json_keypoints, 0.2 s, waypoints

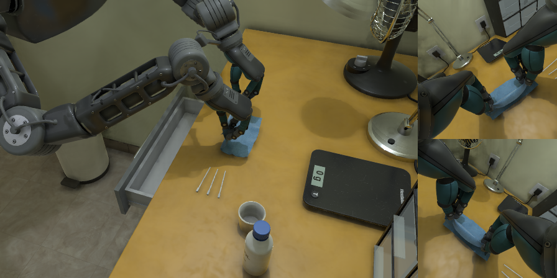R 607 -98 961, -12 7 -99, 92 38 -9, 0, tips 14 37 126, 21 49 125, 4 49 125, -12 46 122. L 587 7 965, -7 -12 -99, -99 -8 8, 0, tips 15 -39 125, 22 -50 125, 3 -48 125, -13 -47 122. Base. Camera 865 -679 1561, -34 62 -71, 88 48 0
{"right": {"points": [621.7, -106.5, 1080.1, 597.5, -101.9, 962.2, 615.9, -94.4, 960.4], "thumb": [14.5, 37.2, 125.6], "index": [21.3, 49.4, 125.2], "middle": [4.1, 48.8, 125.5], "ring": [-12.5, 46.4, 122.0]}, "left": {"points": [595.2, 20.9, 1084.1, 576.6, 6.2, 966.1, 596.4, 7.9, 964.4], "thumb": [14.9, -39.0, 125.3], "index": [21.7, -49.6, 125.5], "middle": [3.3, -47.7, 125.4], "ring": [-12.9, -47.1, 121.7]}, "base": [0.0, 0.0, 0.000]}

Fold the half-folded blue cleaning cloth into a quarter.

{"right": {"points": [632.6, -104.3, 1074.3, 605.2, -100.3, 957.1, 623.6, -92.7, 954.8], "thumb": [15.6, 47.1, 123.0], "index": [20.8, 46.1, 124.5], "middle": [4.4, 47.6, 124.9], "ring": [-12.5, 47.0, 122.0]}, "left": {"points": [606.1, 24.0, 1078.9, 584.0, 8.3, 961.6, 603.8, 10.0, 959.3], "thumb": [16.1, -54.6, 120.0], "index": [19.7, -41.1, 122.6], "middle": [3.9, -44.9, 123.9], "ring": [-12.9, -47.0, 121.7]}}
